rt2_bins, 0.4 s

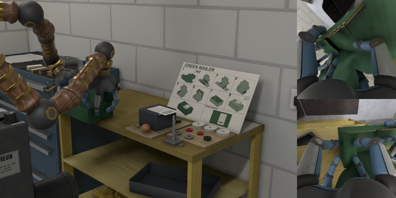R 727 -67 61, 8 32 -94, 69 67 29, 68, tips 0 -42 179, 43 1 178, 0 45 179, -43 0 179. L 744 111 48, 12 -74 -66, -11 65 -75, 72, tips 0 42 177, 95 5 180, 0 -50 179, -57 -17 181. Base. Camera -244 -1490 573, 64 72 -27, 74 -67 0

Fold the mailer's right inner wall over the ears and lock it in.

0 128 125 119 103 130 127 181 128 133 128 131 128 128 128 128 128 133 128 128 128 128 128 128 128 128 152 128 123 128 128 128 128 128 128 128 128 128 128 128 128 128
